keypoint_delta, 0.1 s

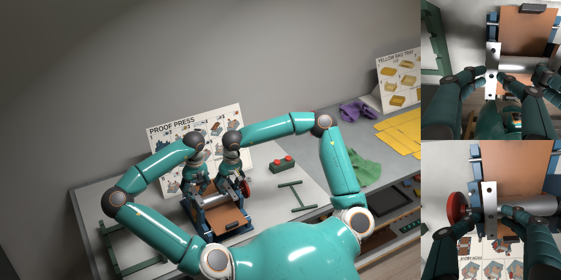R 67 1034 1002, -2 100 4, -90 0 -43, 35, tips 0 -27 145, 12 26 147, -12 26 146. L -55 1000 940, 0 100 -1, 90 0 44, 17, tips 0 18 145, 12 -16 146, -12 -16 146. Base. Camera 1177, 0 63 78, 100 0 0

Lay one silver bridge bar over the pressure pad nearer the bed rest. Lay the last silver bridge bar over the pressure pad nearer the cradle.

R500501500504500502496500498t500499500i500500500m500500500 L500499500487501493514501506t500488495i500508497m500509497 B500500500
